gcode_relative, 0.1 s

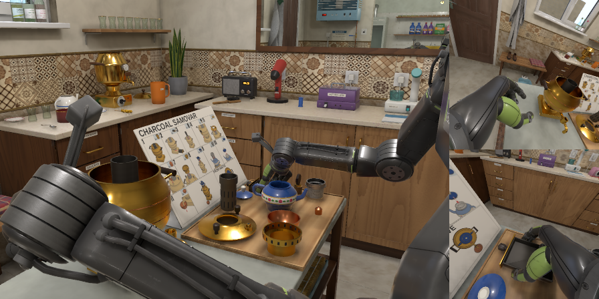R 518 -532 786, 47 -9 -88, -18 -98 1, 70, tips 15 5 124, 24 89 126, 7 91 125, -10 41 66, -21 39 60. L 590 295 1038, 7 -81 -58, -100 -9 0, 20, tips 15 -22 124, 15 -71 125, 6 -43 74, -10 -40 66, -21 -39 59. Base. Camera 250 688 1279, 31 -91 -28, -95 -32 0

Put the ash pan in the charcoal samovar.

T1 G91 G1 X0.0 Y0.0 Z0.0 A0.0 B0.0 C0.0 S54.5
T1 M100 (thumb) -0.1 7.4 -0.2
T1 M100 (index) 0.1 5.1 -0.2
T1 M100 (middle) 0.1 7.8 -0.1
T1 M100 (ring) 0.0 -0.2 -1.0
T2 G91 G1 X0.0 Y0.0 Z0.0 A0.0 B0.0 C0.0 S19.8
